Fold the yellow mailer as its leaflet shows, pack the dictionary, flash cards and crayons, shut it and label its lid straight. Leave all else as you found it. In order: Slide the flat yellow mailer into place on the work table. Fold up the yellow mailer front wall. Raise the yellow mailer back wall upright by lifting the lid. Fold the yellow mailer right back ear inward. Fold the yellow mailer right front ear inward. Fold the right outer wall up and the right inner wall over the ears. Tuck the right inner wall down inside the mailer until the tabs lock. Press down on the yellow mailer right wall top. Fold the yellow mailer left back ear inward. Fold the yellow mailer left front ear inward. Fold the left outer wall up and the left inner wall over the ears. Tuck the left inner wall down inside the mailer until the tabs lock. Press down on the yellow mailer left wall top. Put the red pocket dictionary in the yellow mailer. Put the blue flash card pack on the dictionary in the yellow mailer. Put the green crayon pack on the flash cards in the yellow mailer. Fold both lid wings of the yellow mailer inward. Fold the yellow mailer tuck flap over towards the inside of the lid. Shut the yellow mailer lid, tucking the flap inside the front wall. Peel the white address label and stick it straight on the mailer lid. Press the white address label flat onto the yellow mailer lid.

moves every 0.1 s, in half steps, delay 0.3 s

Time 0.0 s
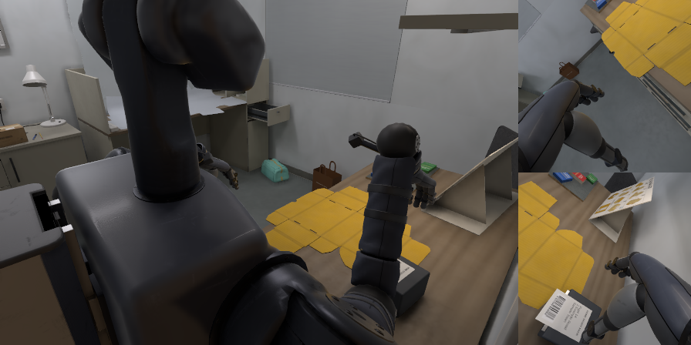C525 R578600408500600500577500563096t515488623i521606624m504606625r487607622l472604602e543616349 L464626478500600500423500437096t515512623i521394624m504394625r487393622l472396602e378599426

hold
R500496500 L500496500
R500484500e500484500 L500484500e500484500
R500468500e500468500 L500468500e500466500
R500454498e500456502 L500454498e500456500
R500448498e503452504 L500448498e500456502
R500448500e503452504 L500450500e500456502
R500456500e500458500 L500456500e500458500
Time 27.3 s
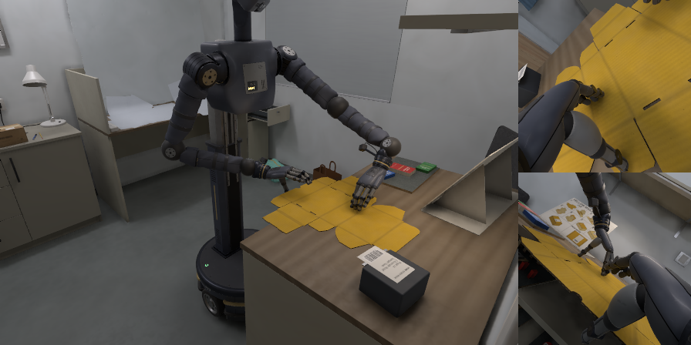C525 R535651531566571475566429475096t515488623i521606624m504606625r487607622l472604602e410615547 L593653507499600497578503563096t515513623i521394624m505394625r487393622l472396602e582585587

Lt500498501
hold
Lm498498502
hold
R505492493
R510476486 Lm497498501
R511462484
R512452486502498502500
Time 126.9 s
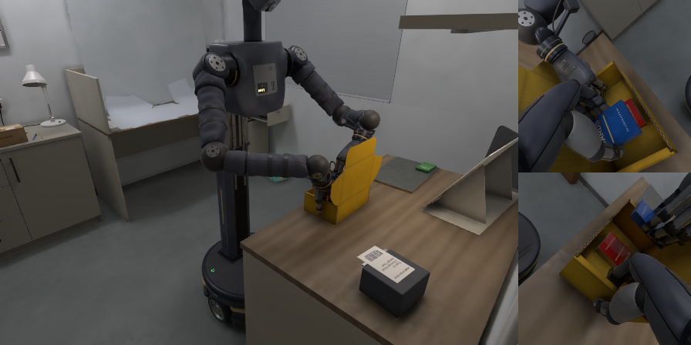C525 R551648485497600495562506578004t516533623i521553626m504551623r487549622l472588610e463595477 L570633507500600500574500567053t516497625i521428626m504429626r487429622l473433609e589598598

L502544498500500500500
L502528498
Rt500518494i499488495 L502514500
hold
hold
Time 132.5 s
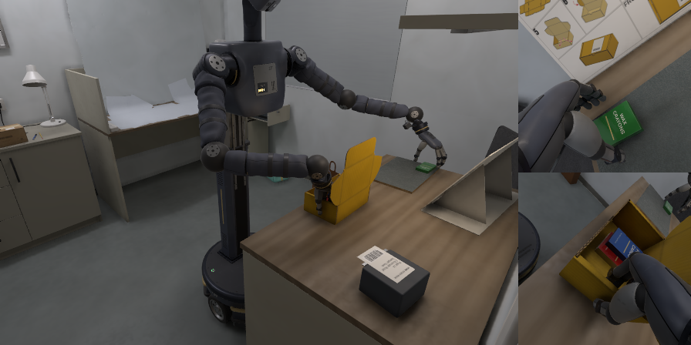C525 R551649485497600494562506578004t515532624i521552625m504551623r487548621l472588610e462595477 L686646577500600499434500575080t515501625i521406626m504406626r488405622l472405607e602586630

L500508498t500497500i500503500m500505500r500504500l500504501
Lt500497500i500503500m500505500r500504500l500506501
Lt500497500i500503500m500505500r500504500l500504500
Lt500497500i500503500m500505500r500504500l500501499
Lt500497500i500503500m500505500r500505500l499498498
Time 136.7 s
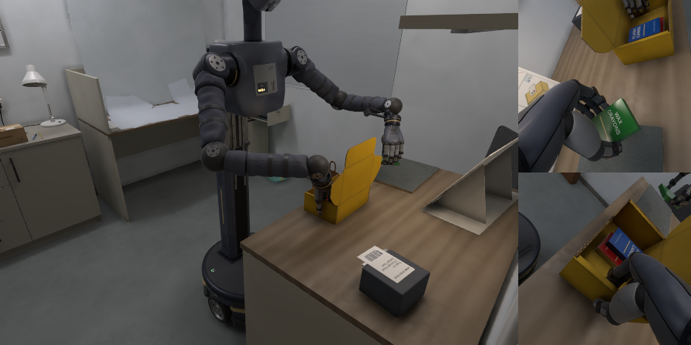C525 R551649485497600494562506578004t515532623i521552625m504551623r487548621l472588610e463595477 L621629548500600500530500595051t515491625i521425625m504425625r488425622l473429609e596590639

L407498439500532502500
L413498429500526502500
L418498421500518500500
L421500418500512500500
Rt501517495i499487495m500496498r501498499 L423498416500510500500
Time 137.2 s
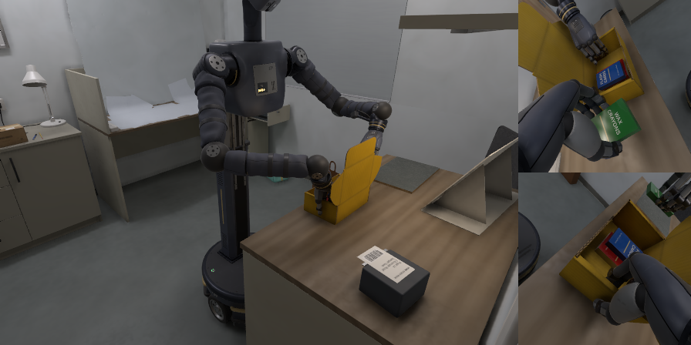C525 R551649485497600494562506578004t515532623i521552625m504551623r487548621l472588610e463595477 L594629533500600500561500579051t515491625i521425625m504425625r488425622l473429609e595595623

L427502417498508500500
L439518427498506500500
L456536444500506500500
L478550467
L495556485
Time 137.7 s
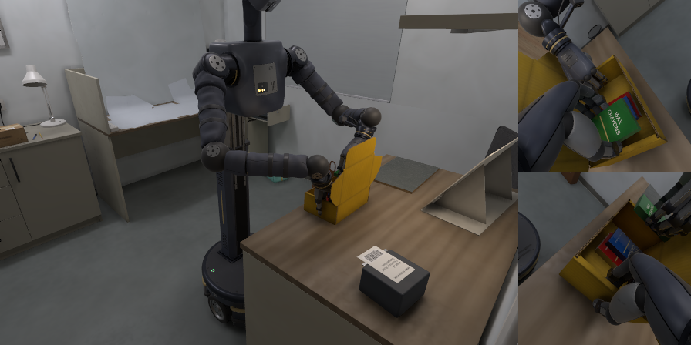C525 R551649485497600494562506578004t516532624i522552626m504550623r488548621l472588610e463595477 L574629512500600500569500572051t515491625i521425625m504425625r488425622l473429609e590599602

L501548496
L502534500
L500518500
hold
hold
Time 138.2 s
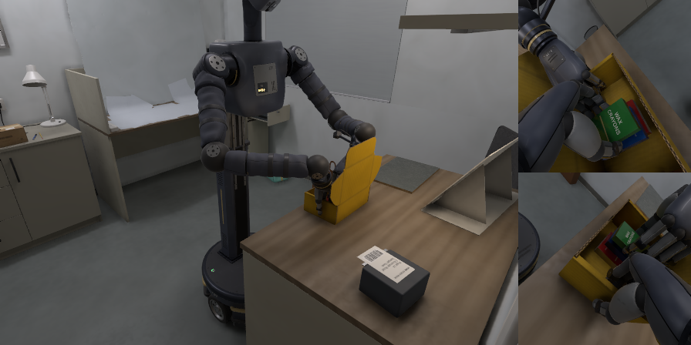C525 R551649485497600494562506578004t516532624i522552626m504550623r488548621l473588610e463595477 L570641506500600500571500571051t515491625i521425625m504425625r488425622l473429609e585602598

hold
R500500498500500500500 L502500498
hold
hold
hold
R500500500
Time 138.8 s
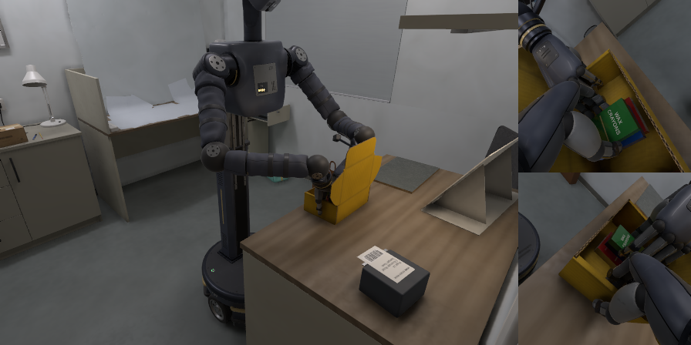C525 R551648485497600495562506578004t516532624i522552626m504550623r488548621l473588610e463595477 L570643505500600500571500571051t515491625i521425625m504425625r488425622l473429609e585602598

hold
Rt499519494m501497499r500499499
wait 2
Rt499509497i499494497m500499499r500499500l500501500 Lt500493500i500505500m500502500r500501500
Rt500499500i500499500m499500500r500500501l501500500 Lt499500500i500501500m500501500r500501500
Rt500498500i500501500m499501500r500501500l500501500 Lt500501500i500498500m500498500r500498500l500498500
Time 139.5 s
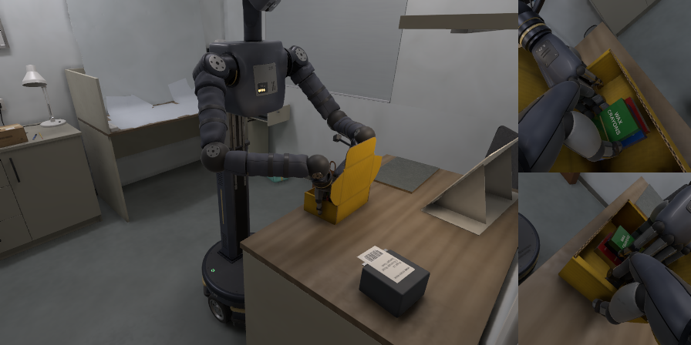C525 R551648485497600495562506578004t516532624i522552626m504550624r488548621l473588610e463595477 L570643505500600500571500571051t515491625i521425625m504425625r488425622l473429609e585602598

Rt500497500i500503500m500503500r500503500l500502499 Lt500502500i500497500m500497500r500497500l500497500
Rt500497500i500504500m500504500r500504499l500504499 Lt500503500i500496500m500495500r500495500l500495500
Rt500493500i501513500m500512501r500512500l501504498 Lt500507500i500489500m500489500r500488500l500488500
Rt499494500i499515499m500513501r499516501 Lt500504500r500489500l500484500
Rt499498500i499511499m500511501l500503499 Lt500499500l500489500
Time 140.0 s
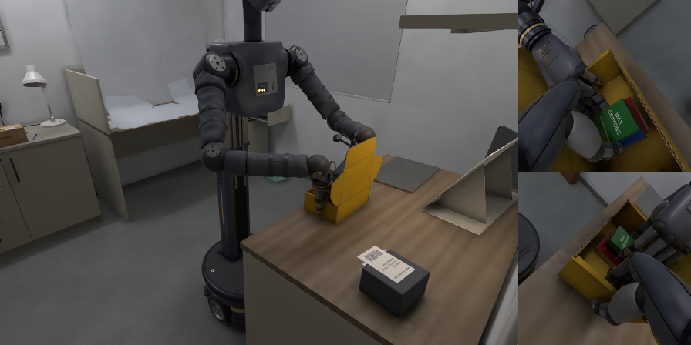C525 R551648485497600495562506578011t516528624i522555626m504553623r488550621l472588609e463595477 L570643505500600500571500571057t515494625i521422626m504422625r488422622l473426609e585602598

Rt499502500i498504500m500508501r500508500 Lm500495500
Rm500506501r500504500l499502499 Lm500495500l500498500
R499488504m501505501l500499500 L496484501m500494500l500498500
R491468508m501504501l500497501 L492458503
R485440509500500502500l500495501 L503438518500498502500
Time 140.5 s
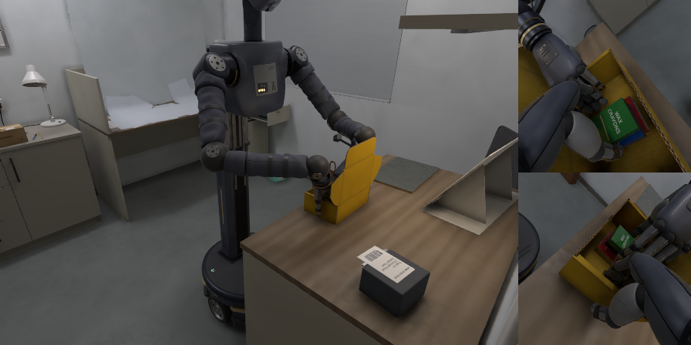C525 R551648484497600495562506578027t515525624i521568626m504566625r488567621l472592608e462595477 L570643506500600500571500571067t515495625i521412626m504414626r488412622l473411609e585602599

R479414510500502502500l500495501 L525436540503496504500m500495500l500499500
R464414494505512503500m500499500l500494500 L549452561505494503500m500500499
R442438469511524504500m499498500l500493500 L563472575505492505500m500502500
R428460445519540505500l500495500 L570486579505492507500m500503500
R428468435523552506500m500498500l500494500 L572490577507492505500
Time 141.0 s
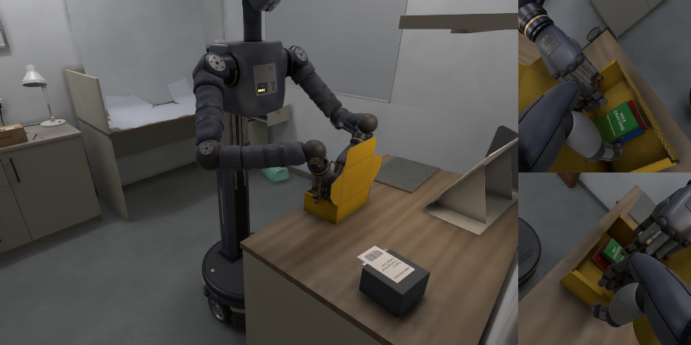C525 R545632485496600496565506576028t515526624i521568626m505570626r487568622l472585610e457590473 L575630513498600501569501573070t515495625i521412626m504409625r488411622l473409609e591599605

R447468438527558506500l500493500 L573488575507486507500
R475466447529562505500l500492500 L577482570508476513500
R495464456530564507500l500493500 L574476552508462521500
R502464461530564507500 L563470526509448527500
R506466461531564505500 L550466506509438529500
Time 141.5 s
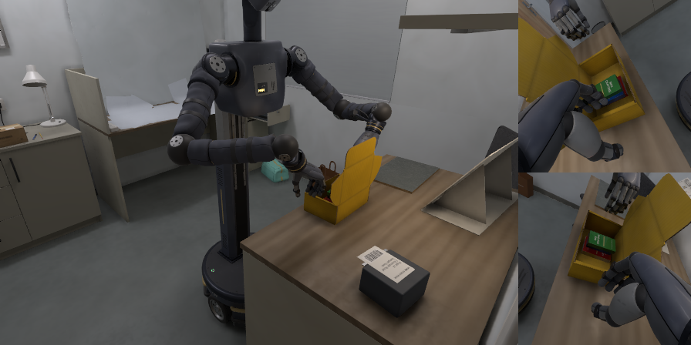C525 R531622471495598521592496538026t515526624i521568626m504567626r487568622l472574609e437585471 L594625534490599505558501581068t515495625i521412626m504412625r488411622l473410609e597594624

R506468463531564503500 L540464497509436529500
R515470471530564499500 L536464494507436531500
R529474479529564493500 L535466490505436532500
R538478487529562489500e483506509 L530472483501438530500
R543482491528562487500 L521474470497438529500
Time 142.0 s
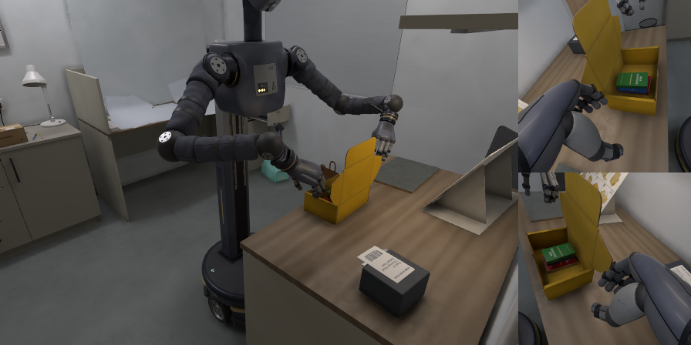C525 R534613462512588546598497479026t515526624i521568626m504567626r487568622l472570609e431583472 L606616536462592499507504600068t515495625i521412626m504412625r488411622l473410609e597592631

R541484493526556485500 L512478462491436530500
R532488497520546488500 L507480456489436528500
R520490499513530492500 L503484459488444526500
R510496498506514497500 L502486465489456520500
L502492477492470513500
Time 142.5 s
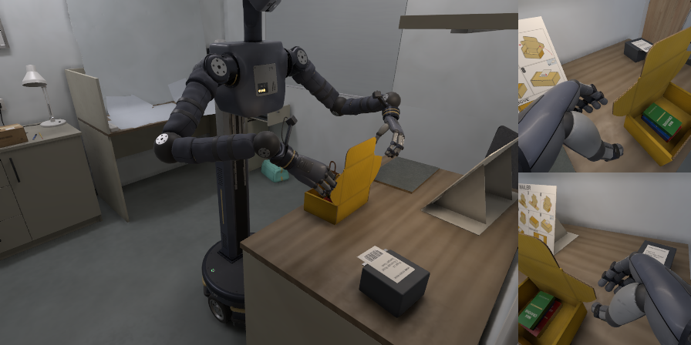C525 R545607460547573550574499432026t515526624i521568626m504567626r487568622l472570609e428587475 L611609527447578467449502586068t515495625i521412626m504412625r488411622l473410609e593596634

hold
hold
hold
hold
hold
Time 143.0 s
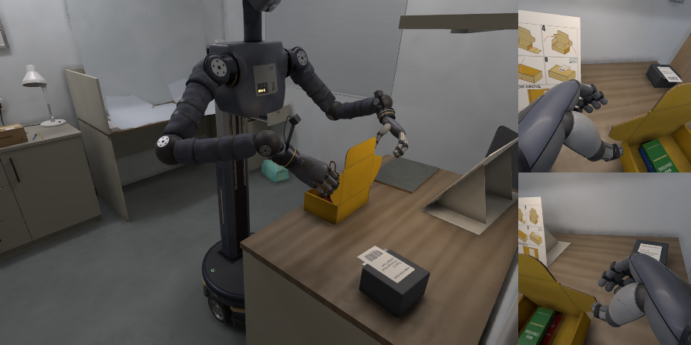C525 R547607460551571549569500428026t515526624i521568626m504567626r487568622l472570609e429588476 L612607522449570451431500572068t515495625i521412626m504412625r488411622l473410609e589599633

hold
L498502502
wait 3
R512514510t500505500i500494500m500495500r500495500l500495500 L497506492500504500500t500496500i500504500m500505500r500504500l499504500
R524530520500498500500 L493514485500506500500l499504500
R526536524i500494500m500494500r500495500l500494500 L489518486m500505500r500505500l499503500
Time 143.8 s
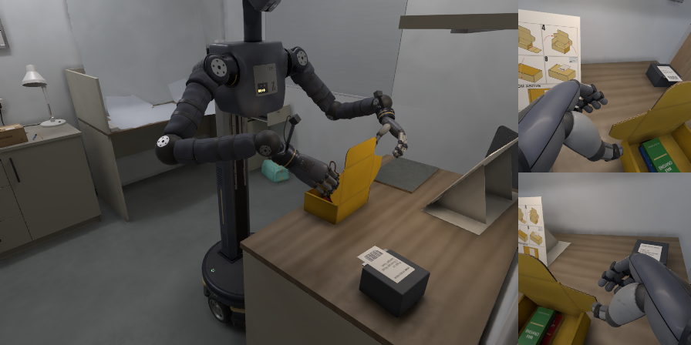C525 R547607460551571549569500428026t515526624i521567626m504567626r487568622l472570609e429588476 L612607522449570451431500573068t515495625i521412626m504412625r488412622l473410609e589600633

R524532522t500504500i500493500m500494500r500495500l501494500 L488516488500502500500t500496500i500504500m500505500r500505500l499499499
R519528519t500504500i500494500m500494500r500495500l501494500 L488514490i500504500m500505500r500505500l499497498
R515524518t500504500i500493500m500494500r500495500l500494500 L488514490t500496500i500504500m500505500r500505500l499495498
R512518512t500504500i500493500m500494500r500495500l500494500 L488514492t500496500i500505500m500505500r500505500l499492498
R510512509t500504500i500494499m500494499r500495500l500494500 L488514492t500496500i500505500m500505500r500505500
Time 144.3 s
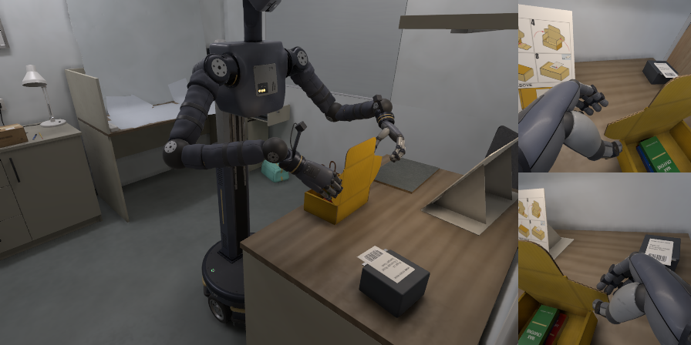C525 R553615465550571549570500429011t515532624i521558626m504559626r487560622l473561610e434593478 L609611519447570453433500575056t515490625i521418626m504419625r488419622l473418611e588601631

R505506505t500505500r500495500l500495500 L490514491t500496500i500505500m500505500r500505500
Rt499505500m500497500r500495500 L490512491t500496500i500506500m500505500r500506500
Rt500509497i500494498m500498499r500493500l500495500 L491510493t500496500i500506500m500505500r500506500
Rt502524489i499485494m500494496 L493510493t500495500i500506500m500505500r500506500
Rt505537479i498478489m500490494r501494497 L495510493t500496500i500506500m500505500r500506500
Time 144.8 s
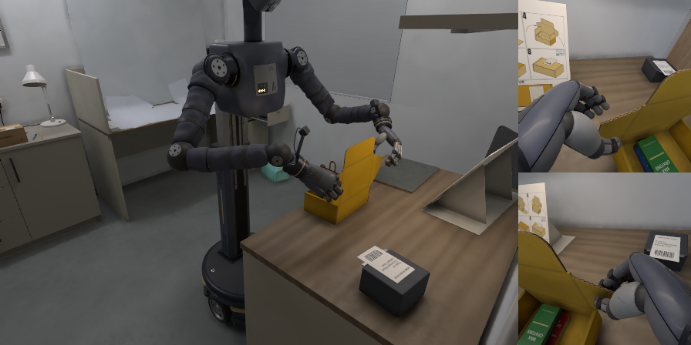C525 R555618467551571549570500429000t515537625i521552626m504552626r487552622l472553610e435595480 L606615516447570453433500575042t515484625i521426626m504428625r488427622l472410609e586603629

Rt506540476i496477488m501490494r502493496 L495508495t500495500i500506500m500505500r500506500
Ri495477488m501490495 L493506497t499495500i500506500m500505500r500506500
Ri497475487r501494497 L493506497t499495500i500506500m500505500r500506500
Rr501495497 L495504497t500495500i500507500m500505500r500506500
L498504498t500495500i500507500m500505500r500506500
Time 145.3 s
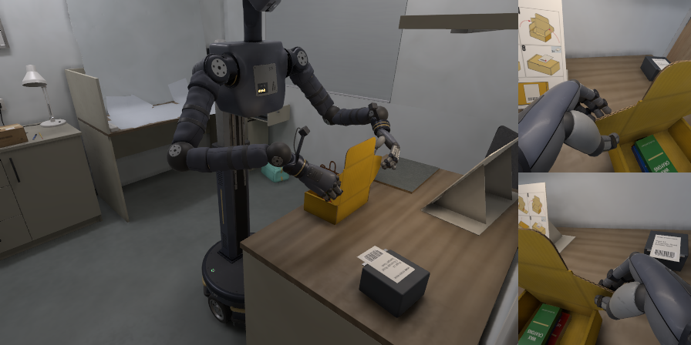C525 R555618467550571549570500429000t516539624i522551626m505551624r488549622l472549610e435595480 L605617515447570452433500575028t515478625i521435626m504434625r488435622l472410609e585604628

Lt500494500i500507500m500505500r500506500
Lt500495500i500507500m500505500r500506500
Lt500495500i500507500m500505500r500506499
Lt500495500i500502499m500505500
Lt500495500m500506500r500503500
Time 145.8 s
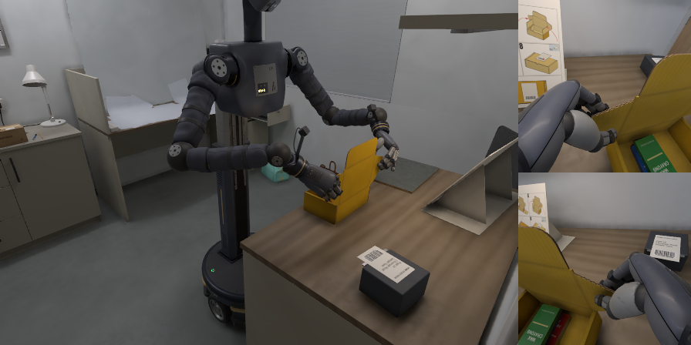C525 R555618467551571549570500429000t516539624i521551626m503550625r488549621l472549610e435595480 L604618514447570452433500575011t515469625i521445626m504443626r488445622l472410609e585604628

Lt500495500
Lt500494500
R500500500500502500500 L500500500500498500500t500494499
R498500500500508500500 L498500502500492500500t500492497i500504499m500503498r500504500
R495502505500516500500 L495502505500484500500t502478490i499512495m500508496l501501500
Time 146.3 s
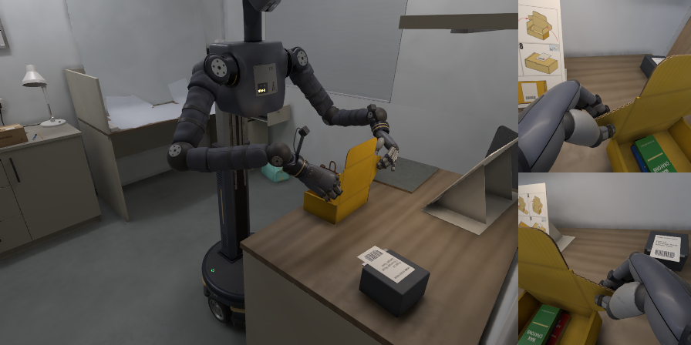C525 R555618467551571549570500429000t516539624i521551626m503550625r488550621l472549610e435595480 L604618514447570452433500575001t515463625i521446625m504448626r488449622l472410609e585604628

R493504509498524498500 L491504506498474498500t505465480i498520490m501513493r501506497
R492506512498530498500 L489504508498468498500t505461476i498521489m501513492r501508496l501502501
R492508512498534498500 L488506510498466498500t505462478m500513493l500503501
R492508512500536498500 L489506508498464498500r501507497
R492510513500536498500 L489506506498464500500l500501500
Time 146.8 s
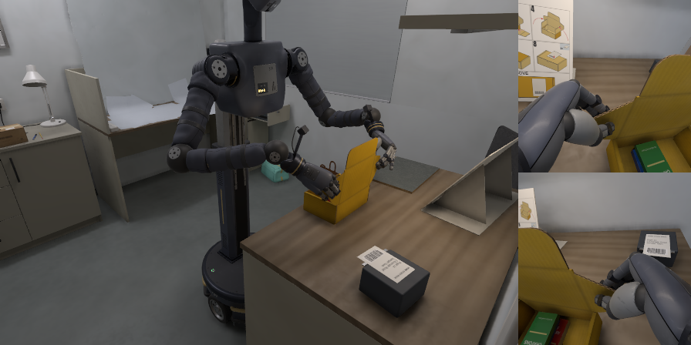C525 R554618468559570539557497418000t516539624i521551626m503550625r488550621l472549610e433600486 L603618515457570443421502562000t516460624i522448625m507449625r487451622l473411609e578608631

R494510513500536500500 L487506506498464500500i498519490r502508496
R494510511500536500500t505538478r501495498 L487506506498464500500
R494510513502536500500 L489506506498462502500t504462477l500501500
R494510515502536500500 L487508504500462502500e422522472
R495510517502536500500 L483508505500462502500e436514478
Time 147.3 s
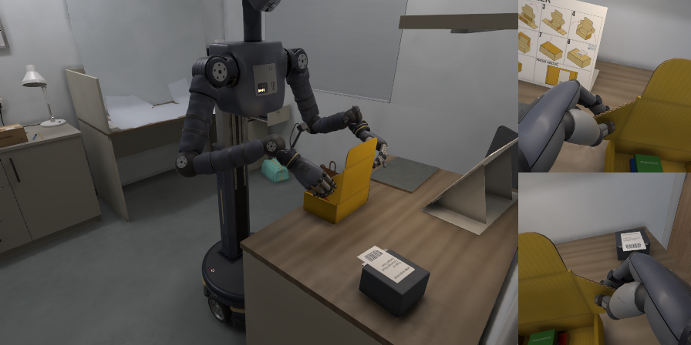C525 R552618471571569515525495403000t516539624i521551626m503551625r488550622l472549610e437613503 L600618517481568430405505531000t517461624i520449624m508450625r487451622l472413610e560618628

R497512521502538500500 L480508503500462502500e446510481
R500512524504538499500e537520561 L478508502499462504500e451510476
R505512530504534501500e535512541 L473508496499464504500e455508471
R512510535504532501500e538508530 L468506491501466504500m497513492r503509496l501501500e460504468
R520508535504526499500e538504518 L465506484501474504500e474502468
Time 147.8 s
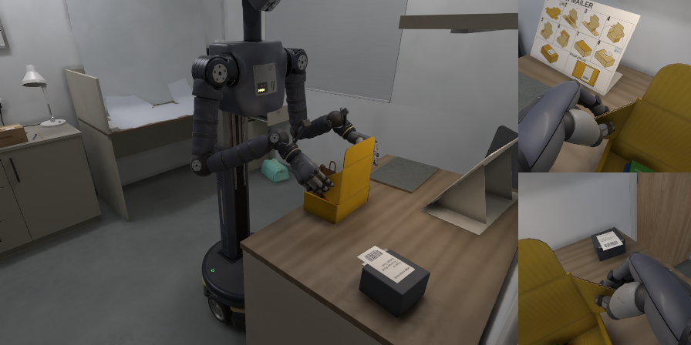C525 R551618475574567494496495400000t515539624i521550626m503551625r488551622l472549610e445620522 L596618518503567426400504500000t516461624i520449624m508450625r487451622l472414610e544622622

R526508534502518500500e533502505 L466506477500482502500e491500471
R522508523i497472485r500498499e522502498 L477506482500492502500t503462478i500521489m500512493r500503498e499500482
R516508513i498472486e510500498 Le501500492
Rt503537479r500499499 Lt502464479i500524488m501512494r500501499
Li500525487m503510495
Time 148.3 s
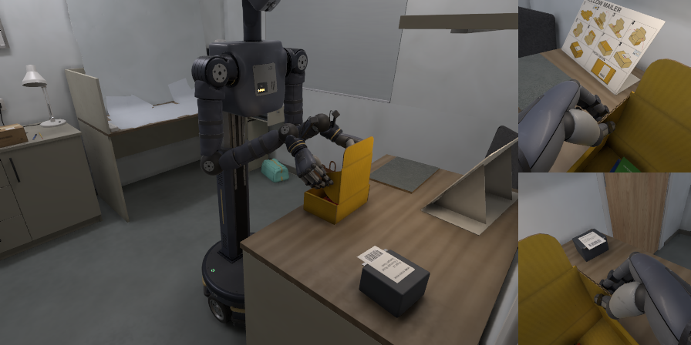C525 R553618480571567478474496404000t517540624i521554627m503550624r489546620l472549610e453621526 L590618516519567429403504478000t517459623i519446625m504449625r489456620l473415610e538622616

Rt501528486i498477490m501493497r500499500 Lt501472486i500519491m503508496
R509506503502488500500t500510496i500492497m501498499 L499504492499512504500t500490497i500507498m501502499r500501500e524498512
R506506497502480500500t500499500i500501500m500501500r500501500l500501500 L503502495500520502500t500501500i499499500m500499500r500499500l500499500e547496527
R503504491502472502500t500498500i499502500m500502500r500503500l500503500 L510498496500530502500t499502500i498498500m499498500r499498500l500498500
R497500484502466502500t499497500i499503500m499504500r500505500l500504500 L516498501500534502500t499503500i499497500m499497500r499495500l500496500
R495496481500462502500t499496500i500503500m500504500r500506501l500505500 L521496505500536500500t499504500i499496500m499496500l500496499
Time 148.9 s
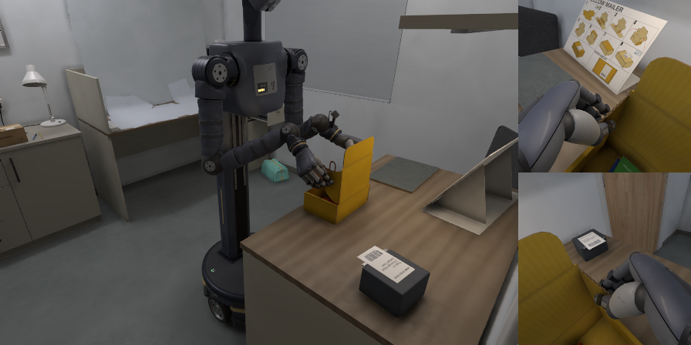C525 R553618480571567480477496403000t518539624i521555627m504550625r488545620l472549610e451621523 L591619517517567428402503480000t519460624i521445625m502450625r488456620l473415610e543622619

R492494479498462500500t498488500i500513499m500514501r499517501l500514500 L523494506502538498500t498512500i500488500m499485500r499485501l500492497
R492492479498462500500t498481500i500520497m500520500r500520501l500522500 L524494508502540498500t498520500i501479499m501478499r498473502l500489495
R494492477498460502500t498475500i500523497m501531498r499529501l500527500e450452417 L524494508502538498500t498526501i501475500m502474500r500465502e590458552
R492488475498460502500t499477501i500521499m501519500r500522502l500525499e451442413 L526488508502538498500t499522500i501481500m502477500r499476501e593450547
R489484471498462502500t500486500i500512500m501515500r500515501l501514500e454436417 L528482509502538500500t499514500i501490500m502486501r500489500l501494497
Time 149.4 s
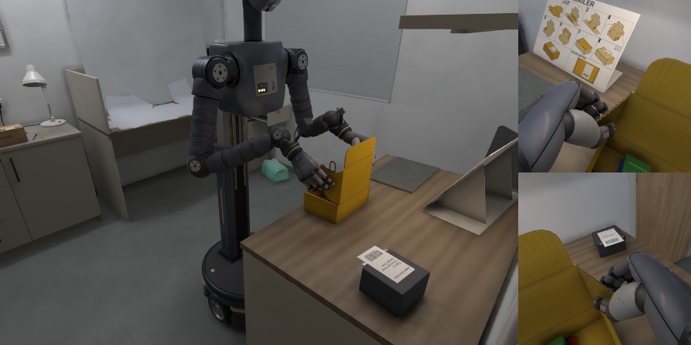C525 R552618477573568503508496400016t517531624i521564627m503560625r488557620l472559610e438615507 L595618517494568427401504512016t517468624i519435626m501440625r487446620l472410609e561617631

R487478470500462500500t500494500m500505501r500509500e458428420 L531478513500538500500r501493499l500493497
R487474470500462500500l501502500e462420421 L531474513500538500500m501498500l500497498
R485472470500462500500l500502499 L531474513500538500500l500497498
R485476470500464498500i500499500 L531476513498536500500l499496498
R486490468504472487500r500501500 L533490513487528504500l500499500
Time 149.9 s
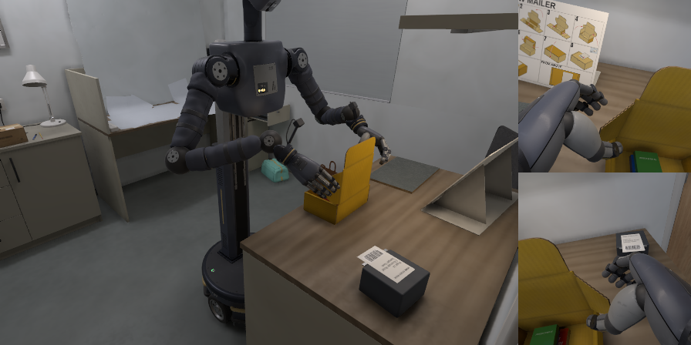C525 R549613470567569527543495410066t515506624i521588625m504587625r488585622l472588610e427597485 L601613520470569434411505545066t515494624i521413625m504413626r487415622l472400605e585600642

R488504467508482476500 L532504511475518508500l500501501
R496514474509490472500 L525514504471510511500
R504516485509494472500e498494498 L515516495473504511500l500503502e492510499
R512520490510498474500e510524512 L510520486473502511500l500504502e475536486
R523524494510498474500e524564534 L502524477476502512500l500505503
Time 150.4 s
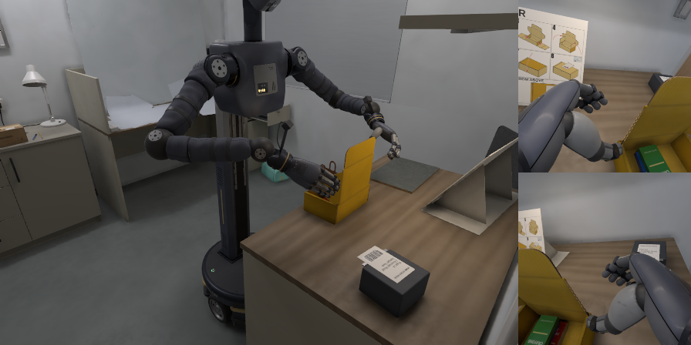C525 R546610463565561545563490423066t515506624i521587625m504587625r487588622l473586610e420581475 L609610523452560436425510565066t515494624i521413625m504413625r488412621l472398604e595587648

R526522500508498476500 L500522474477504510500l500506503
R523518502507498481500 L498518476481504507500l500506502
R516512501506498487500 L497512482487502504500l500505502
R509506503503498493500
L498500498498500500500
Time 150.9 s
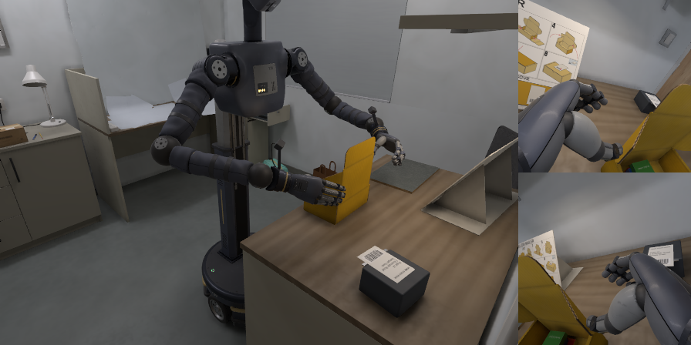C525 R551615461575541552562482424066t515506624i521587625m504587625r487588622l473586610e426596484 L610615518445540426426518565066t515494624i521413625m504413625r488412621l472406607e585600641

hold
hold
hold
hold
hold
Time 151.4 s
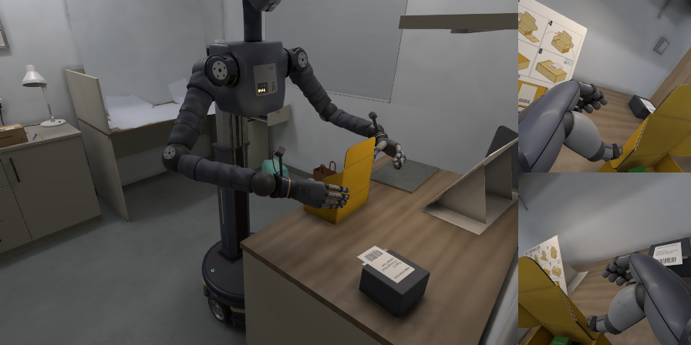C525 R553616461576536553562481424066t515506624i521587625m504587625r487588622l473586610e429599487 L610616516445536425426519564066t515494624i521413625m504413625r488412621l472410609e583603639

L500498500
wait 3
R501502520506500501500t500505500i500494500m500495500r500495500l499500499 L479502497501500506500t500495500i500505500m500505500r500505500l500504500
R505502540510500500500l499500499 L461502496502502512500
R506502546508498501500t500505500i500494500m500495500r500495500l499500499 L455502495i500505500m500505500r500505500l500504500
R507500541t500505500i500495500m500495500r500495500l499502499 L461500494501502504500t500496500i500505500m500505500r500505500l500505500
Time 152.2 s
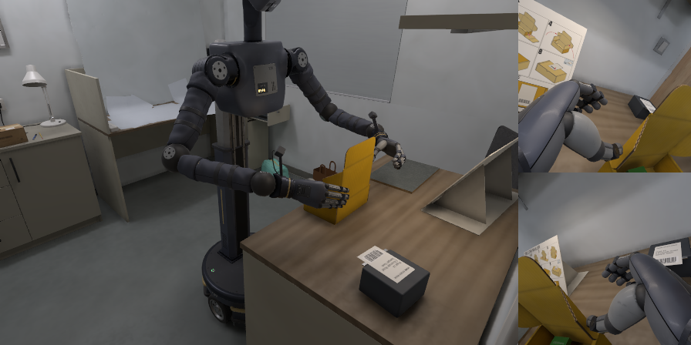C525 R553616462577536553562481424066t515506624i521587625m504587625r487588622l473586610e428599487 L610615516445536425426519564066t515494624i521413625m504413625r488412621l472410609e583602640

R510500537t500504500i500495500m500495500r500495500l499503498 L464502492t501496500i500505500m500505500r500505500l500505500
R514500534500498500500t501504500i501495500m500495500r500495500l499503498 L468502489500502500500t501496500i500505500m500505500r500505500l500505500
R517502530t501504500i501496500m500495500r500495500l499508498 L471502485500502500500t501496500i500505500m500505500r500505500l500505500
R521502527500498500500t501504500i500496500m500495500r500495500 L473500482500502500500t501496500i500505500m500505500r500505500l500505500e509496490
R522500525500498500500t501504500i500496500m500495500r500495500e516492485 L476500480500502500500t501496500i500505500m500505500r500505500l500505500e510496486
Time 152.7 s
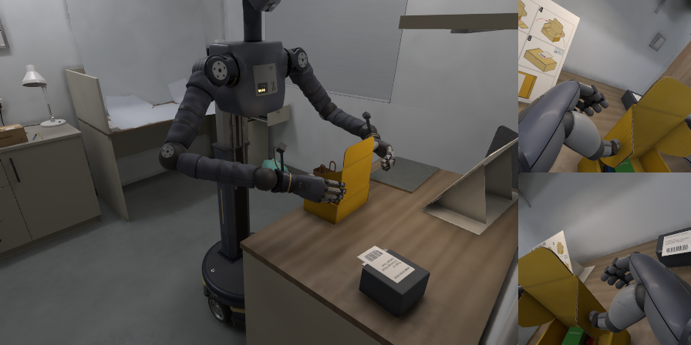C525 R555616473576534556563485424049t514515624i520578625m504579625r488579622l473582611e427597486 L599616515441533426426514565050t514486624i521421625m504421625r488421621l472419609e583602641

R524500520t501503500i500496500m500495500r500495500l500503499e517492483 L478500477500502500500t501496500i500505500m500505500r500505500l500505500e507498483
R523502516502498500500t501503500i500496500m500495500r500495500e520494485 L482502477500502500500t501496500i500505500m500505500r500505500l500505500e505502481
R520502513t501503500i500496500m500495500r500495500e520496488 L486500478i500505500m500505500r500505500l500505500e505502481
R520502509500498500500i500496500m500495500r500495500e519498491 L489502482500502500500t501500500i500505500m500505500r500505500l500505500e503504483
R517502507t501497500i500499500m500495500r500495500e517500493 L491502483t501502500i500505500m500505500r500505500l500505500
